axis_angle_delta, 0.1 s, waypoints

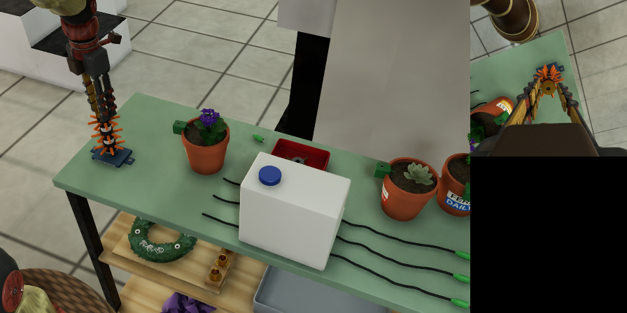R 573 286 173, 0 0 -100, 17 99 0, 39. Base. Camera -65 -453 914, 62 34 -70, 49 -87 1

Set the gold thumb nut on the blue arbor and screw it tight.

position: 0.0 0.0 0.0; rotation: -0.10 0.95 -0.30 0.5; gripper: 0.0
base: 0.1 0.0 0.0
